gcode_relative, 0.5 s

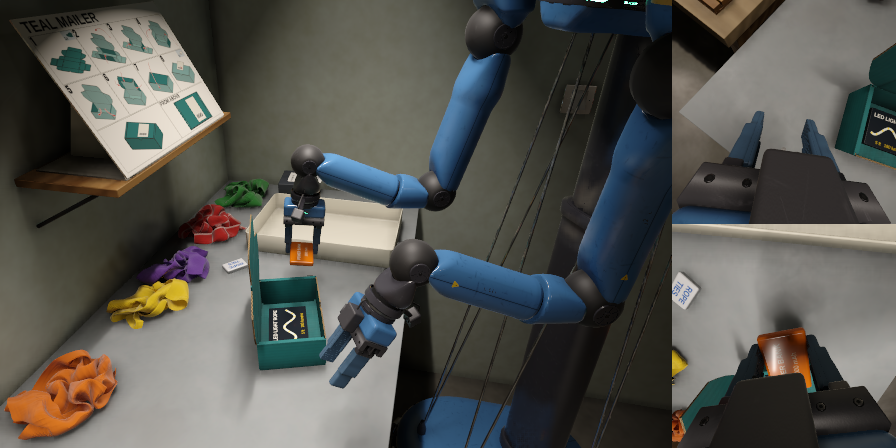R 486 -275 936, 8 -2 -100, -97 24 -9, 55. L 529 140 954, 57 0 -82, 0 -100 0, 50. Base. Camera 703 695 1548, -26 -84 -48, -96 29 1

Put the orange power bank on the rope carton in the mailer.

T1 G91 G1 X47.6 Y109.6 Z-7.4 A0.4 B1.5 C3.1 S48.6
